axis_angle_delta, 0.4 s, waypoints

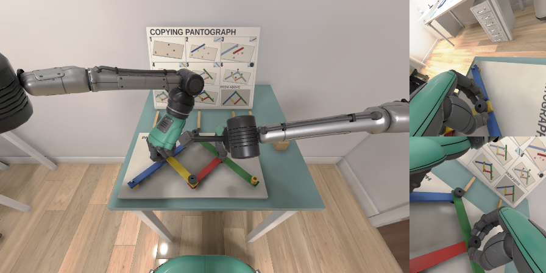R 440 -50 58, -1 0 -100, 100 1 -1, 19, tips 15 30 124, 24 65 125, 6 64 125, -10 42 56, -22 41 51. L 440 117 59, -1 0 -100, 75 -66 0, 21, tips 15 -27 124, 24 -63 126, 6 -63 125, -10 -43 57, -22 -41 51. Base. Head 0 40. Camera 156 0 472, 64 0 -77, 0 -100 0

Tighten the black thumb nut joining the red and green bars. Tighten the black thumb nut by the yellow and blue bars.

right position: -0.1 -0.1 0.0; rotation: -0.01 0.01 1.00 36.1; gripper: 3.0; thumb: 0.0 -0.5 0.0; index: 0.0 0.5 0.0; middle: 0.0 0.6 0.0; ring: 0.0 -0.1 0.4; little: 0.0 0.0 0.4
left position: 0.1 0.0 0.0; rotation: 0.00 -0.02 1.00 36.2; gripper: 3.0; thumb: 0.0 0.3 0.0; index: 0.0 -0.7 0.0; middle: 0.0 -0.6 0.0; ring: 0.0 0.2 0.3; little: 0.1 0.2 0.4
base: 0.0 0.0 0.0
